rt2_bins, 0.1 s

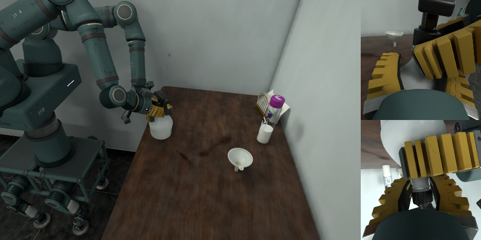R 619 -37 131, 65 54 -53, -63 77 1, 30. L 622 -35 101, 66 -75 5, -75 -67 0, 58. Camera 774 -708 642, -8 77 -64, 99 14 4

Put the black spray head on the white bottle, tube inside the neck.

0 128 128 128 128 128 128 124 128 128 128 128 128 128 115
